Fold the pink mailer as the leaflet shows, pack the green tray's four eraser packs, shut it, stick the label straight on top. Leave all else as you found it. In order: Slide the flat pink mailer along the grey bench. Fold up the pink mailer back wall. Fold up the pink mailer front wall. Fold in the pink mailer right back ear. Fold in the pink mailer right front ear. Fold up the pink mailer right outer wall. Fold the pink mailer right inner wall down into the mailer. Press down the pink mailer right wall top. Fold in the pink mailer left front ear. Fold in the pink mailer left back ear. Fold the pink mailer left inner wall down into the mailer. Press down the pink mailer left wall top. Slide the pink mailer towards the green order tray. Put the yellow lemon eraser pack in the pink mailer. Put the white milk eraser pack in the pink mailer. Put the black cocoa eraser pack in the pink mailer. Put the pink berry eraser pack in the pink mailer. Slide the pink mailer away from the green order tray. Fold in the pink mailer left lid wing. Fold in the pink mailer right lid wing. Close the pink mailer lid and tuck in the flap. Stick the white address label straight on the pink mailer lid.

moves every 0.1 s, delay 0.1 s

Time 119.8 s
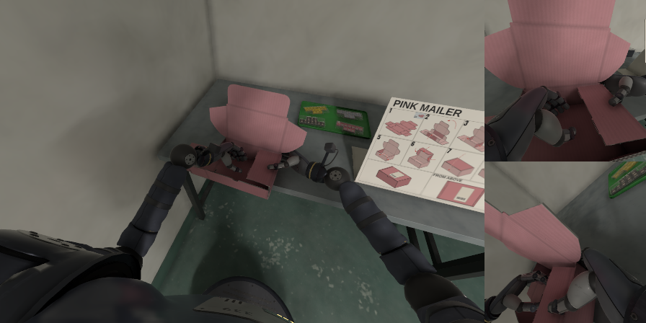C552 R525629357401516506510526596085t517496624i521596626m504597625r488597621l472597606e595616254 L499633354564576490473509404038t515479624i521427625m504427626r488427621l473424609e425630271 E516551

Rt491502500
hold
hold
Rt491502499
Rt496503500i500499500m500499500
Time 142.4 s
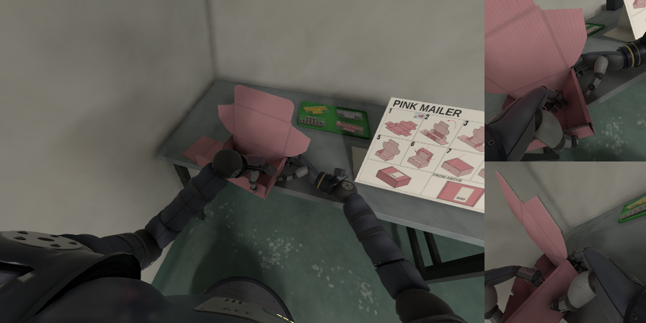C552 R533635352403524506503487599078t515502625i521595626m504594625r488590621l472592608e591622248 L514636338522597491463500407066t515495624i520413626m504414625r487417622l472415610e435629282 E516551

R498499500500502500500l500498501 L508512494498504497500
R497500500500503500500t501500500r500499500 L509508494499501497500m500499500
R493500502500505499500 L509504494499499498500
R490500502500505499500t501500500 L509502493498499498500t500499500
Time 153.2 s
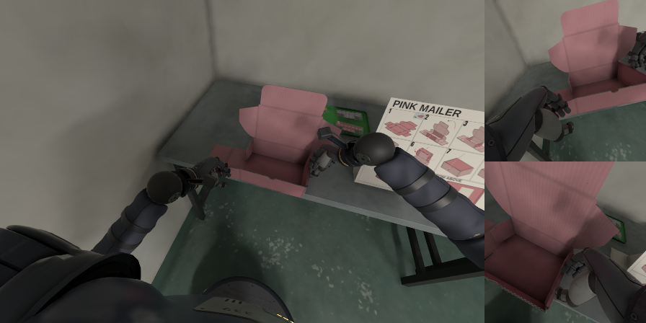C552 R557623341466594494527516595030t515524624i521568625m504571625r488571622l472573609e617591258 L486626333546588511486519403017t515469624i521437625m504437625r487437622l472435609e407625255 E516551

R499519497t500498500i500504501m500499500
hold
R499518495i499507502
Ri499509503
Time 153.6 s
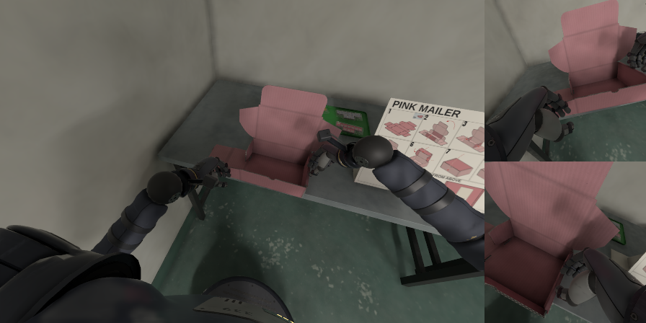C551 R557624342466594497527513595027t515525624i522565623m504570625r488571622l472573609e617592258 L486626333546588511486519403017t515469624i521437625m504437625r487437622l472435609e407625256 E516551

Ri499510503
Ri499511504
Ri499511504
Ri499512504
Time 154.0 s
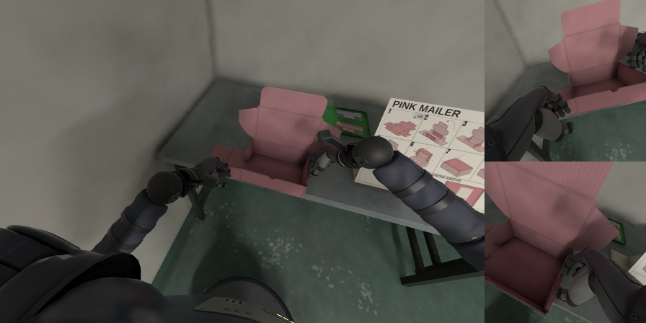C551 R557624342466594497527513595028t515524624i521565623m504570625r488571622l472573609e617592258 L486626333546588511486519403017t515469624i521437625m504437625r487437622l472435609e407625256 E516551

Ri499513503
Ri499514503
Ri499515503
Ri499516503
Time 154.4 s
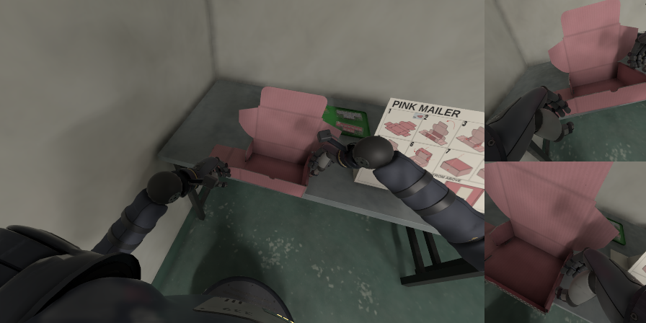C551 R557624342466594497527513595029t515524624i521566624m504570625r488571622l472573609e618592258 L486626333546588511486519403017t515469624i521437625m504437625r487437622l472435609e407625256 E516551

Ri499516503
Ri499517503
Ri499517503
Ri499518502 L501502503
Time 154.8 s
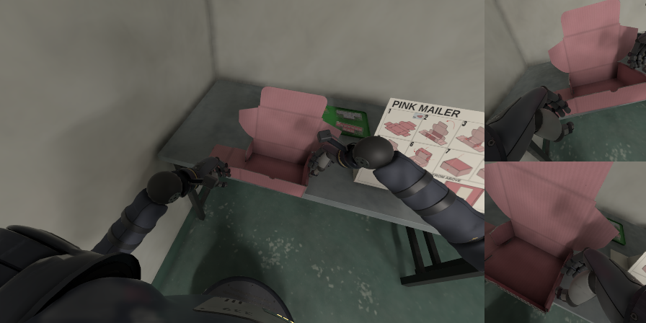C551 R557624342466594497527512595029t515524624i521567625m504570625r488571622l472573609e618592258 L486626333546588511486519403017t515469624i521437625m504437625r487437622l472435609e407625256 E516551

Ri499519502 L502502505
Ri500519502
Ri500519502
Ri500520502
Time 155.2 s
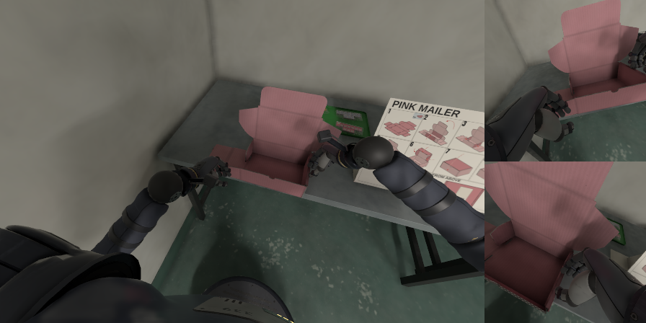C551 R557624342466594497527512595029t515524624i521567625m504570625r488571622l472573609e618592258 L486626334546588511486519403017t515469624i521437625m504437625r487437622l472435609e408626257 E516551

hold
R500520498i500521502
R501523499
R501525499i500522502
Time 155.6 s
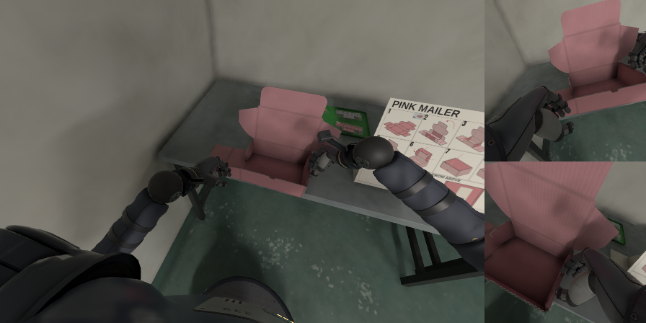C551 R557624342466594498527512595030t515524624i521567625m504570625r488571622l472573609e618592258 L486626334546588511486519403017t515469624i521437625m504437625r487437622l472435609e408626257 E516551

hold
Ri499524502
Ri499525502
hold
R501522498i499526501 L502499505
R501513498i499527501 L503491510
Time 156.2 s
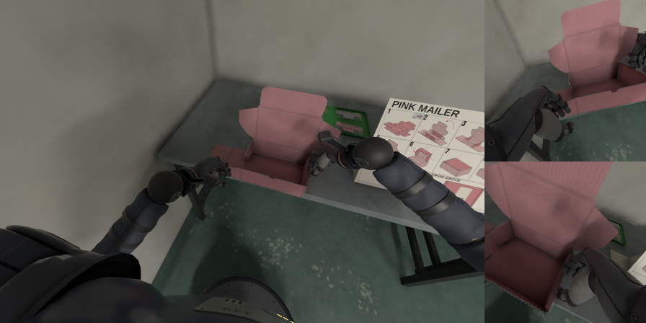C551 R557624343466594498527512596029t515524624i521566625m504570625r488571622l472573609e618592258 L486626334546588511486519403017t515469624i521437625m504437625r487437622l472435609e408626257 E516551

R501504498i499527501 L505483514
R502495500 L506480516
R502488501 L506479515
R500481500i500502500 L505478513
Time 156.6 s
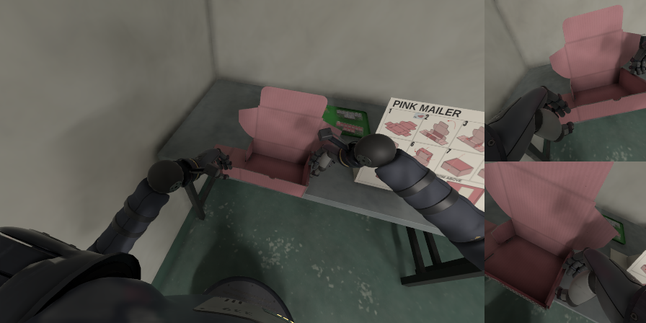C552 R557622341466594495527515595039t515524624i520587627m504570625r488571622l472573609e617591258 L487620337546588511486519403017t515469624i521437625m504437625r487437622l472435609e410626264 E516551

R499479499i501483500 L503481510
R499488499i501479499 L501489505
Ri500483499
Ri500492499
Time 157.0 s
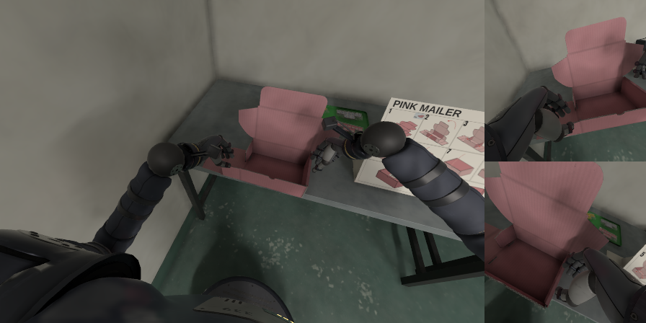C552 R557616340466594493527516595035t515524624i521578626m504570625r488571622l472573609e618588260 L489612342546588511486519403017t515469624i521437625m504437625r487437622l472435609e413625274 E516551

R500500500 L500501500
hold
hold
L500501499
R499500499 L499500498
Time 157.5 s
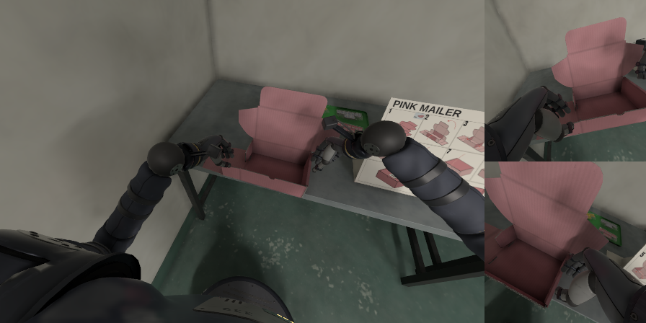C552 R557616340466594493527517595031t515524624i521570625m504570625r488571622l472573609e618588260 L489612342546588511486519403017t515469624i521437625m504437625r487437622l472435609e413625274 E516551

hold
hold
hold
hold
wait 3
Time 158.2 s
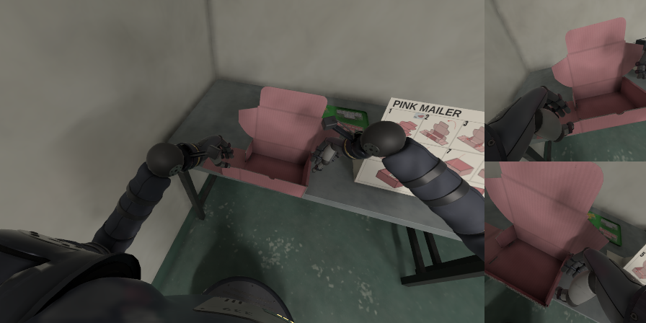C552 R557616340466594493527517595031t515524624i521570625m504570625r488571622l472573609e617588260 L488612341546588511486519403017t515469624i521437625m504437625r487437622l472435609e413625273 E516551

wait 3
B499500497
B497500488
B494500476
B491500463
L501499498 B488501453
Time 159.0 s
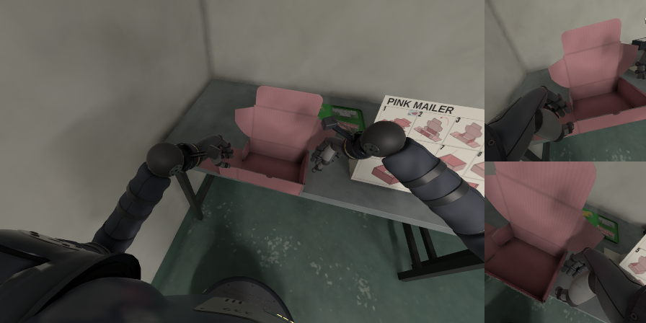C552 R557616340466594493527517595031t515524624i521570625m504570625r488571622l472573609e618588260 L488612341546588511486519403017t515469624i521437625m504437625r487437622l472435609e413625273 E516551

R501499499 L501499499 B485501443
B483501436
R501500499 B482501430
L501500499 B481501425
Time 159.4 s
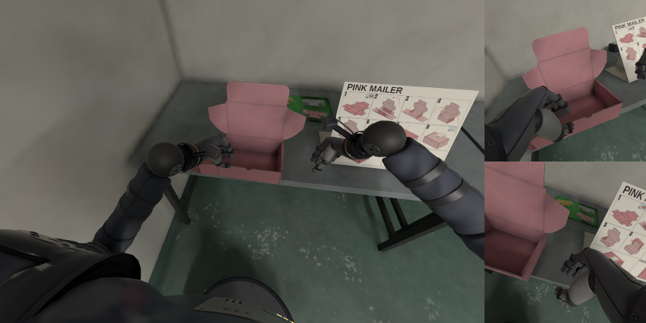C552 R557616340466594493527517595031t515524624i521570625m504570625r488571622l472573609e617588260 L488612341546588511486519403017t515469624i521437625m504437625r487437622l472435609e413625273 E516551

B480501422
B479502422
B480501424
B481501429
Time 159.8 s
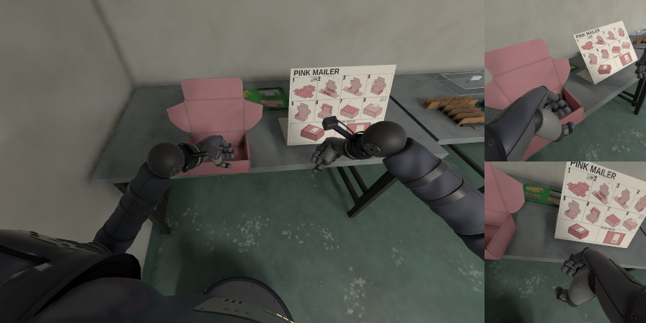C552 R557616340466594493527517595031t515524624i521570625m504570625r488571622l472573609e618588255 L489612341546588511486519403017t515469624i521437625m504437625r487437622l472435609e414625275 E516551

B483501434
B484501441
L499500500 B487501450
B490501461
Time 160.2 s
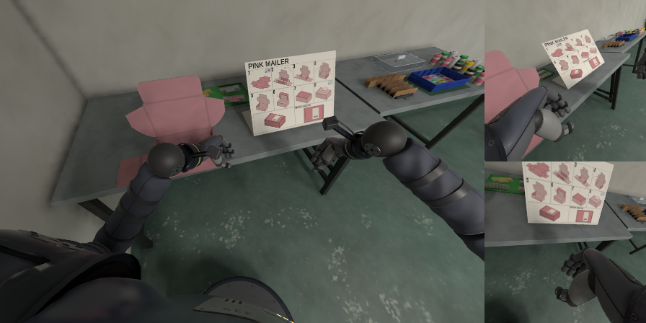C552 R557616340466594493527517595031t515524624i521570625m504570625r488571622l472573609e618588260 L489612341546588511486519403017t515469624i521437625m504437625r487437622l472435609e413625274 E516551

R499500501 B493500473
B496500486
R498500501 L498500501 B502500495
B515500497
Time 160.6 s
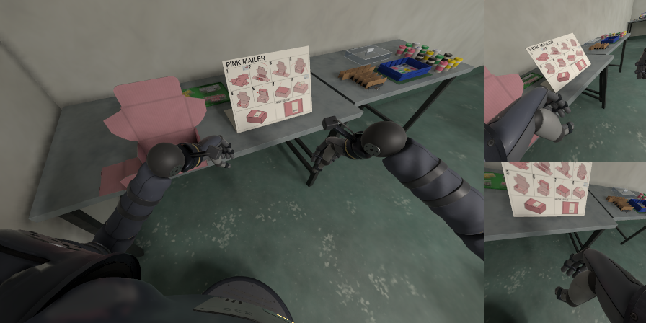C552 R557616340466594493527517595031t515524624i521570625m504570625r488571622l472573609e617588260 L488612341546588511486519403017t515469624i521437625m504437625r487437622l472435609e413625274 E516551

B531500496
B545500494
L502503505 B550500492
B548500492
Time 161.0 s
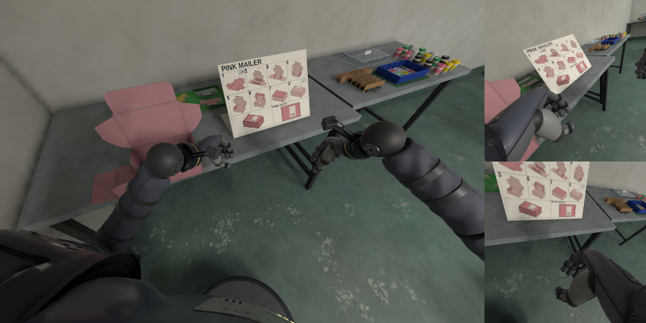C551 R557615340466594494527516595031t515524624i521570625m504570625r488571622l472573609e618588261 L488612341546588511486519403017t515469624i521437625m504437625r487437622l472435609e413625274 E516551

B539500494
B523500496
R499498497501500500500
B500500500
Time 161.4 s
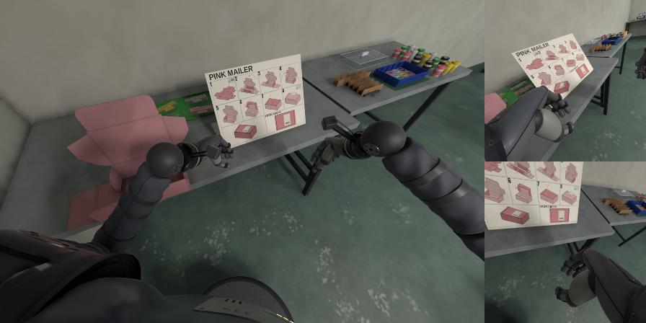C552 R557616340466594493527517595031t515524624i521570625m504570625r488571622l472573609e617588259 L488612341546588510486518403017t515469624i521437625m504437625r487437622l472435609e412625272 E516551

B501500501
B503500501
B504500501
R500501502 B505500500
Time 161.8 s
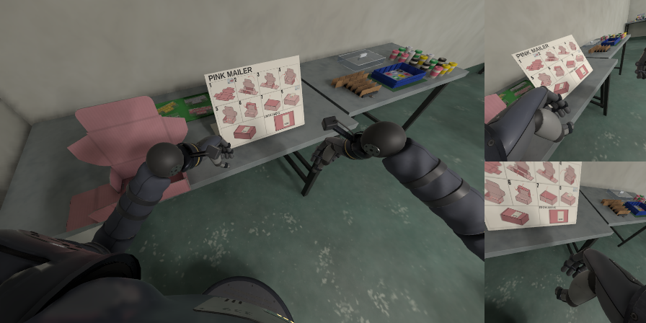C551 R557615340466594494527516595031t515524624i521570625m504570625r488571622l472573609e618588260 L488612341546588511486519403017t515469624i521437625m504437625r487437622l472435609e413625274 E516551

B506500499
B507500499
B508500499
B508500499
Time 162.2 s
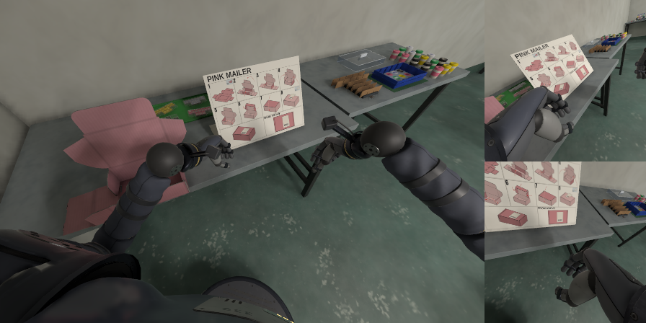C551 R557615341466594494527516595031t515524624i521570625m504570625r488571622l472573609e618588260 L488612341546588511486519403017t515469624i521437625m504437625r487437622l472435609e413625274 E516551

B509500499
B510500498
B510500498
B510500498
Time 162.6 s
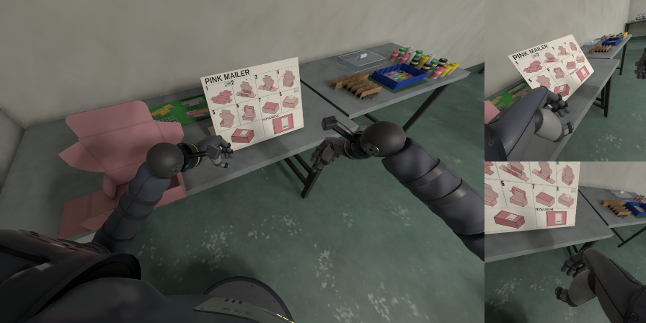C551 R557616340466594494527516595031t515524624i521570625m504570625r488571622l472573609e617588260 L488612341546588511486519403017t515469624i521437625m504437625r487437622l472435609e413625274 E516551

B510500499
B511500499
B511500499
B511500498
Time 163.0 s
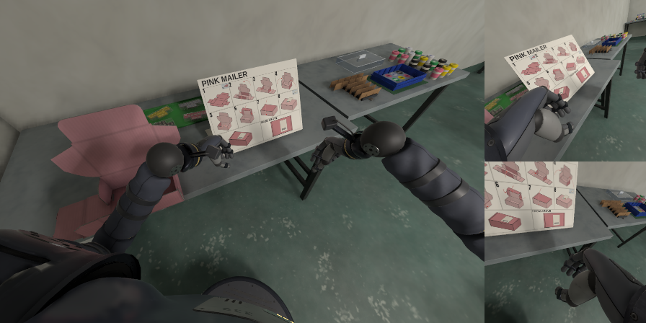C552 R557616340466594494527516595031t515524624i521570625m504570625r488571622l472573609e618588261 L488612341546588511486519403017t515469624i521437625m504437625r487437622l472435609e413625274 E516551

B511500498
B510500498
B510500499
B510500499
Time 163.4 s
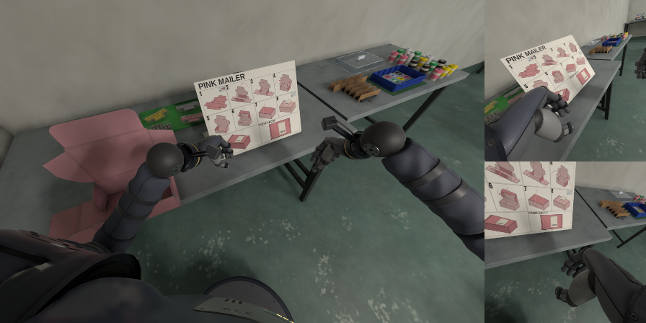C552 R557616340466594494527516595031t515524624i521570625m504570625r488571622l472573609e617588260 L488612341546588511486519403017t515469624i521437625m504437625r487437622l472435609e413625273 E516551

B509500499
R500500500 B508500499
B508500499
B507500499
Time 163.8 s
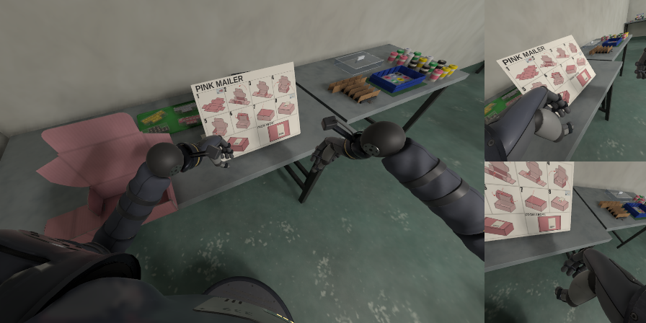C552 R557616340466594494527516595031t515524624i521570625m504570625r488571622l472573609e618588260 L488612341546588511486519403017t515469624i521437625m504437625r487437622l472435609e413625274 E516551

B506500499
B505500499
B504500500
B503500500
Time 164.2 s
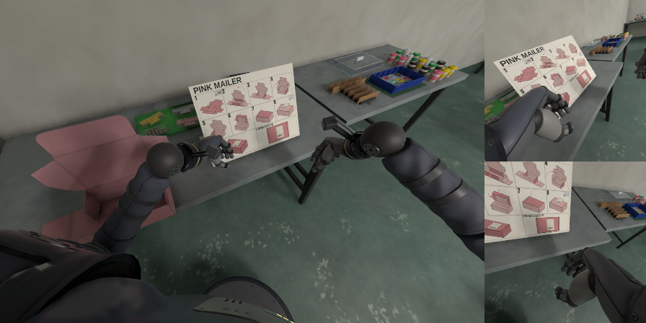C552 R557616340466594494527516595031t515524624i521570625m504570625r488571622l472573609e617588260 L488612341546588511486519403017t515469624i521437625m504437625r487437622l472435609e413625273 E516551

hold
hold
B501500500
hold
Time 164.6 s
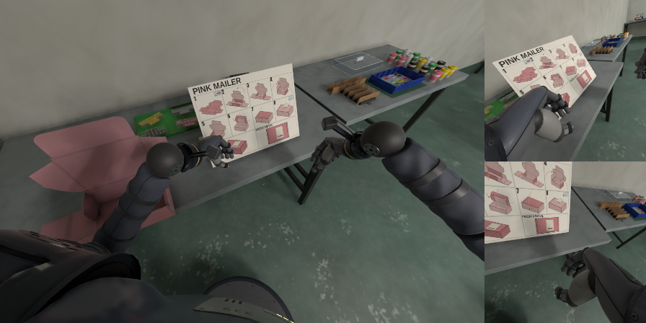C552 R557616340466594494527516595031t515524624i521570625m504570625r488571622l472573609e617588260 L488612341546588511486519403017t515469624i521437625m504437625r487437622l472435609e413625273 E516551

hold
B502500500
hold
B503500499
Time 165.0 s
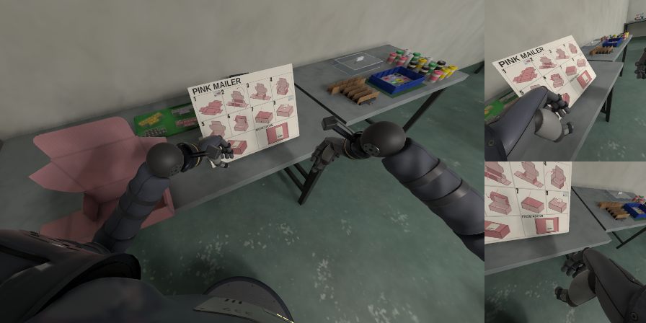C552 R557616340466594494527516595031t515524624i521570625m504570625r488571622l472573609e617588260 L488612341546588511486519403017t515469624i521437625m504437625r487437622l472435609e413625273 E516551

B503500499
B504500499
B504500500
B505500500
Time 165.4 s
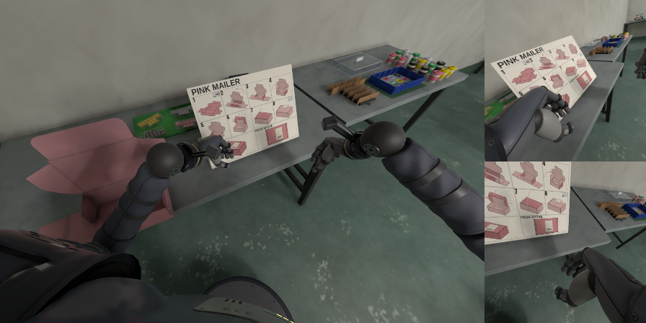C552 R557616340466594494527516595031t515524624i521570625m504570625r488571622l472573609e617588260 L488612341546588511486519403017t515469624i521437625m504437625r487437622l472435609e413625273 E516551

B505500499
B505500499
B505500499
B505500499
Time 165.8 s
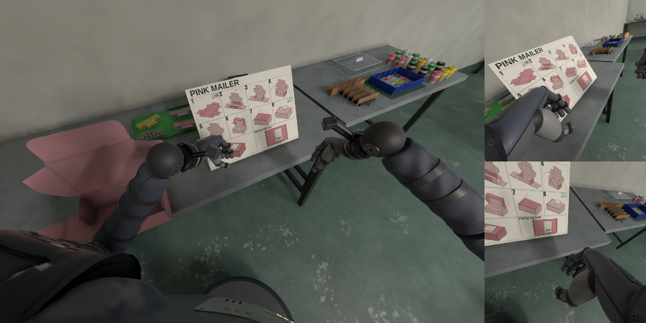C552 R557616340466594494527516595031t515524624i521570625m504570625r488571622l472573609e617588260 L488612341546588511486519403017t515469624i521437625m504437625r487437622l472435609e413625273 E516551

B506500499
B506500499
B505500500
B505500500
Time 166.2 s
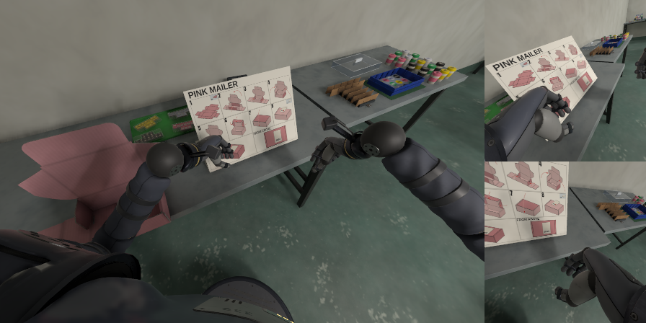C552 R557616340466594494527516595031t515524624i521570625m504570625r488571622l472573609e617588260 L488612341546588511486519403017t515469624i521437625m504437625r487437622l472435609e413625273 E516551

B505500499
B505500499
B504500499
B504500500
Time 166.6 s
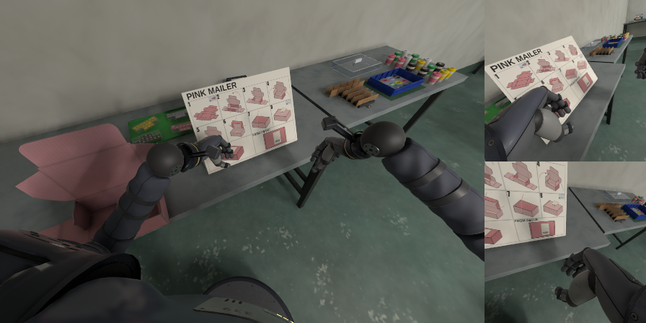C552 R557616340466594494527516595031t515524624i521570625m504570625r488571622l472573609e617588260 L488612341546588511486519403017t515469624i521437625m504437625r487437622l472435609e413625273 E516551

B504500500
hold
B502500499
B502500499
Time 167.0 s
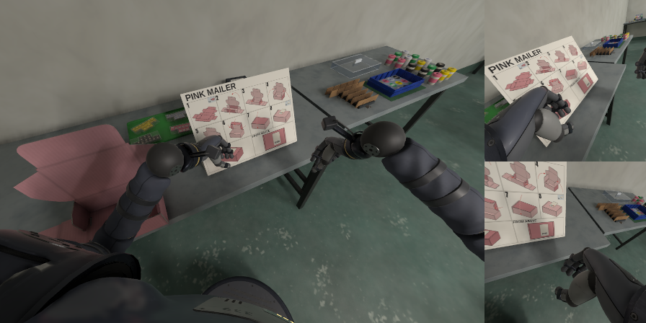C552 R557616340466594494527516595031t515524624i521570625m504570625r488571622l472573609e617588260 L488612341546588511486519403017t515469624i521437625m504437625r487437622l472435609e413625273 E516551

B502500500
hold
hold
B500500504
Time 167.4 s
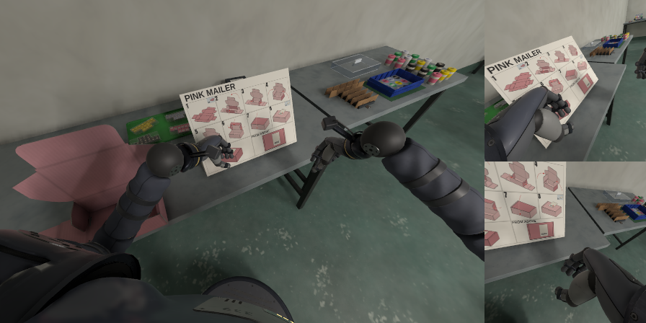C552 R557616340466594494527516595031t515524624i521570625m504570625r488571622l472573609e617588260 L488612341546588511486519403017t515469624i521437625m504437625r487437622l472435609e412625273 E516551

B498500514
B496500526
B494500538
R498499500 L498500499 B492500549
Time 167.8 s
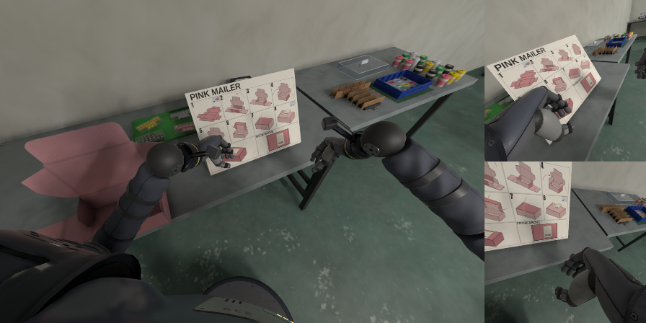C552 R557616340466594494527516595031t515524624i521570625m504570625r488571622l472573609e617588260 L488612341546588511486519403017t515469624i521437625m504437625r487437622l472435609e412625273 E516551

B490500558
R499500500 B489499565
R499500500500499500500 L499499500 B488499571
B487499576
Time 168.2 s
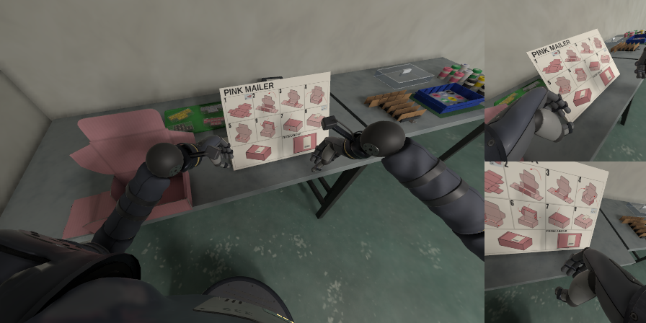C552 R557616341466594494527516595031t515524624i521570625m504570625r488571622l472573609e617588260 L488612341546588511486519403017t515469624i521437625m504437625r487437622l472435609e412625273 E516551

L499500500 B487499578
B487499579
B487499578
B487499575
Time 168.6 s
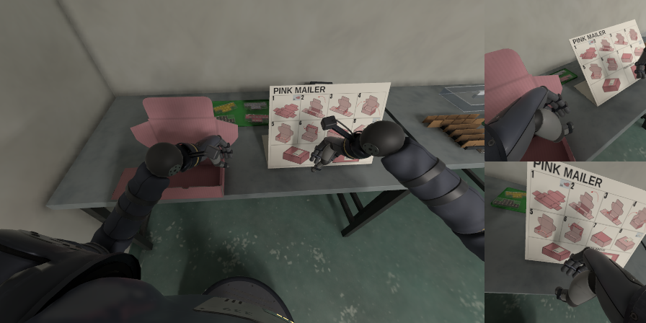C552 R556616341466594493526516595031t515524624i521570625m504570625r488571622l472573609e617588260 L488612341546588511486519403017t515469624i521437625m504437625r487437622l472435609e412625273 E516551

B488499570
B489499564
B491499556
B492499546
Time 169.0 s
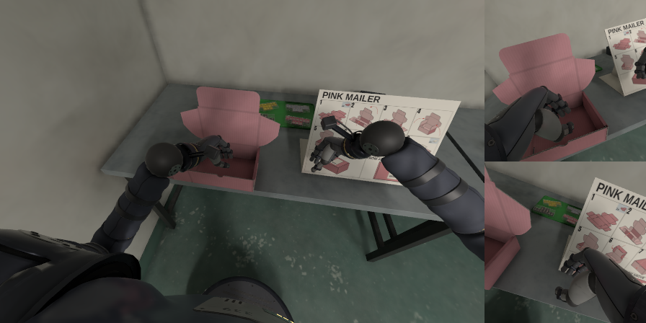C552 R557616341466594493526516595031t515524624i521570625m504570625r488571622l472573609e617588260 L488612341546588511486519403017t515469624i521437625m504437625r487437622l472435609e412625273 E516551

R501500499 L501500500 B494500536
B496500525
L502500500 B498500513
R502500500500501500500
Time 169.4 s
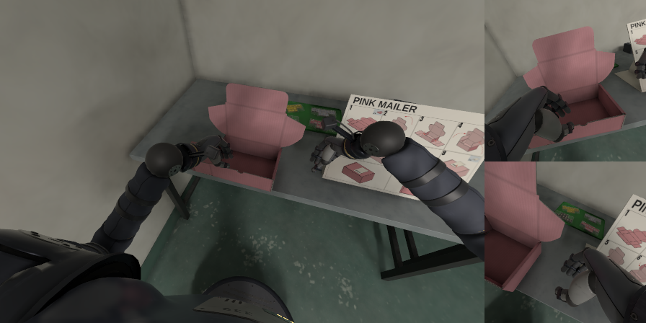C552 R557615340466594493526516595031t515524624i521570625m504570625r488571622l472573609e618588260 L488612341546588511486519403017t515469624i521437625m504437625r487437622l472435609e412625273 E516551

hold
hold
hold
R499500500
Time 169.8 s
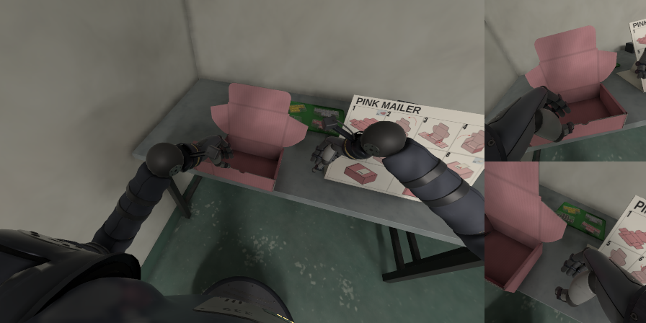C552 R557616340466594494527516595031t515524624i521570625m504570625r488571622l472573609e617588260 L488612341546588511486519403017t515469624i521437625m504437625r487437622l472435609e412625273 E516551

hold
hold
hold
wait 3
R480501506502500498500t500498500i500502500m500502500r500502500l500502500 L494504499m500501500
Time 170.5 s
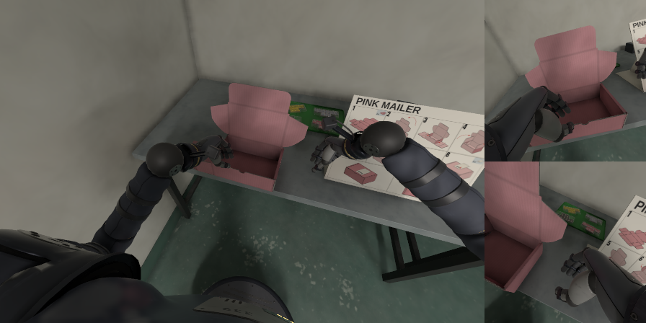C552 R557616340466594494527516595031t515524624i521570625m504570625r488571622l472573609e617588260 L488612341546588511486519403017t515469624i521437625m504437625r487437622l472435609e412625273 E516551

R459503513504501496500t500495500i500504500m500505500r500505500l500504500 L487508498t500499500m500501500r500501500
R449503516505501495500r500504500l500504500 L483510498t500495499i499502500
R449504516505501495500t500496500i500504500m500504500r500504500l500504500 L483510498500499499500t500499500i500501500m500501500l500501500
R452505515505501495500t500497500i500503500m500503500r500503500l500503500 L484509497t500497500i500501500
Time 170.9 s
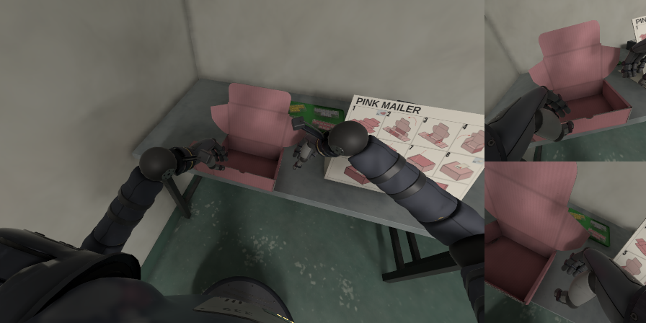C552 R541617346471596499529510595040t515520624i521574625m504574625r488575622l472577609e609591269 L483615341546588511486519403014t515467624i521438625m504438625r487437622l472435609e408624268 E516551

R453508514505501495500t500496500i500504500m500503500r500504500l500504500e462502529 L486509496t500502500i500499500r500501500
R454515513505501495500t500496500i500504500m500504500r500504500l500504500 L485509497501500500500t500501500i500500501
R456523511504501496500t500496500 L484510498t500501500i500499500l500501500
R463534509504501496500t500496500i500504500m500504500r500503500l500503500 L484510498t501495499i500502499m500501499
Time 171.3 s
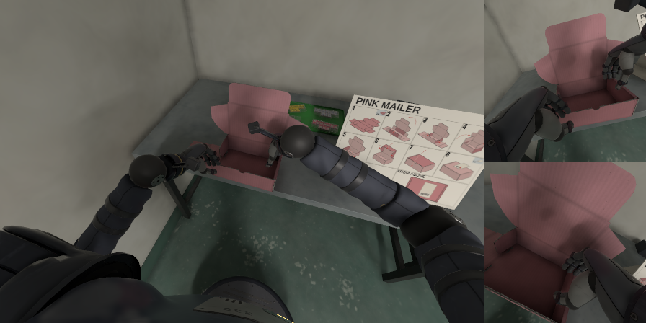C552 R521622352478597506530501595048t515515624i521579625m504579625r488579622l472581609e592593281 L476619339547588512487520403014t515467624i521438626m504438625r487438622l472436609e402622260 E516551

R473541509504501497500t500496500m500503500r500503500l500503500 L485509498500499500500t500499501i500502500m500501500r500501500
R485538510503501498500i500503500m500503500r500503500l500503500e481512500 L485509497t500498500i500503500m500501500
R494530510502501498500t500497500i500503500m500503500r500503500l500503500e488507500 L485509497501499499500t500502501i500501501l500501500
R499521508i500502500 L485510498t500501500m500501500
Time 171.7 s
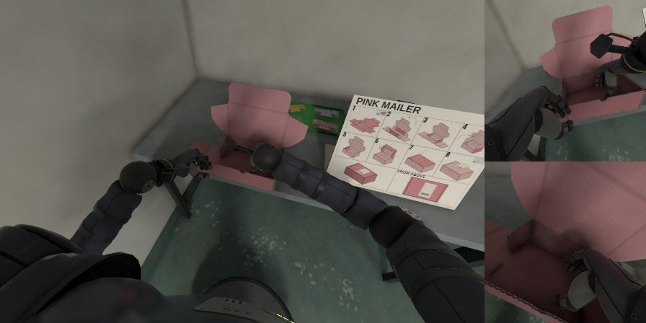C552 R511638357483598511532495595056t515511624i521582625m504582625r488583622l472585609e580599284 L469623338547588512488520403011t515465624i521440625m504439625r487439622l472437609e398619253 E516551

R500515504500500500500i500502500r500502500 L485510498t500501500m500499500r500501500
R502512503 L485510498m500501500
R502511502499500500500 L485510498t500499500i500501499m500499500l500501500
R500508497499500499500 L485511498m500502500
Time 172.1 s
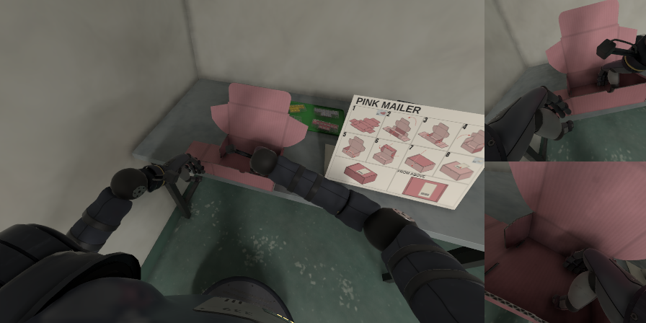C551 R511643359483598511532495595061t515509624i521584625m504584625r487585622l472587609e578601283 L463628338547587513489521403011t515466624i521440626m504440625r487440622l472438609e394616246 E516551

R498506491 L485511499500499500500t500501500m500499500r500501500
R497506488500499499500 L486511500t500496499i500503500m500501500
R496506486t500495501 L487511500t500499500i500501500m500502500r500501500l500501500
R496505484500499500500t500491501 L486513501501500499500t500495499m500502500
